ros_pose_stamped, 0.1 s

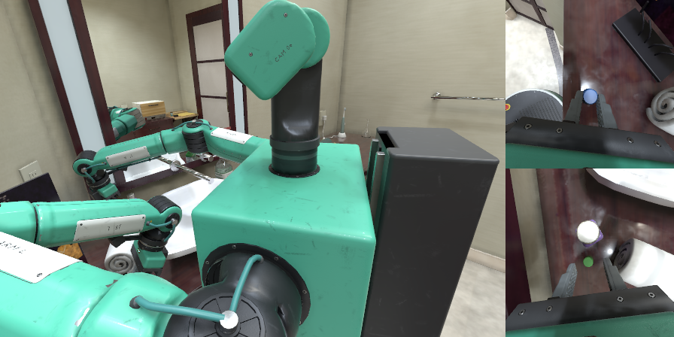R 750 -232 100, -8 -23 -97, -94 34 -1, 46. L 442 26 69, 29 39 -88, 81 -58 1, 24. Base. Camera -7 372 569, 31 -88 -37, -95 -32 -4
right_pose: {position: {x: 0.7502, y: -0.2322, z: 0.0998}, orientation: {x: 0.571, y: -0.812, z: 0.073, w: 0.100}}
right_gripper: {position: 0.0458}
left_pose: {position: {x: 0.4425, y: 0.0261, z: 0.0689}, orientation: {x: -0.861, y: -0.442, z: -0.224, w: 0.109}}
left_gripper: {position: 0.0238}
base: {forward: 0.0000, left: 0.0000, turn_left: 0.000}

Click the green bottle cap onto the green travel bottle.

right_pose: {position: {x: 0.7533, y: -0.2321, z: 0.0837}, orientation: {x: 0.571, y: -0.812, z: 0.073, w: 0.100}}
left_pose: {position: {x: 0.4425, y: 0.0267, z: 0.0680}, orientation: {x: -0.862, y: -0.442, z: -0.223, w: 0.110}}
left_gripper: {position: 0.0000}
